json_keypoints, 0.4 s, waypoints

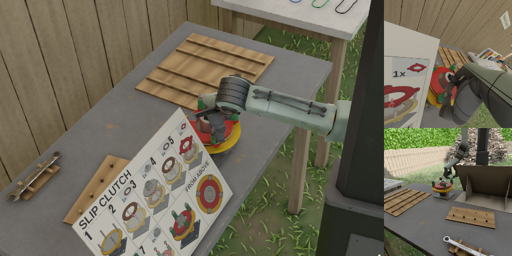R 99 462 142, 0 0 -100, 84 54 0, 11, tips 23 34 129, 24 74 131, 8 54 76, -14 50 68. Base. Camera -866 82 1149, 66 31 -69, 37 -93 -6
{"arm": {"points": [99.2, 461.8, 262.1, 86.0, 453.4, 142.2, 111.9, 469.8, 142.1], "thumb": [22.5, 34.1, 128.9], "index": [23.8, 73.5, 131.5], "middle": [7.8, 54.0, 75.7], "ring": [-13.5, 50.3, 67.5]}, "base": [0.0, 0.0, 0.000]}

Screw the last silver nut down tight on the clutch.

{"arm": {"points": [100.4, 463.9, 262.8, 92.9, 449.4, 142.9, 107.6, 478.3, 142.8], "thumb": [22.3, 34.4, 128.9], "index": [23.4, 78.3, 130.5], "middle": [7.8, 53.7, 83.8], "ring": [-13.5, 48.1, 75.4]}, "base": [0.1, 0.0, 0.000]}
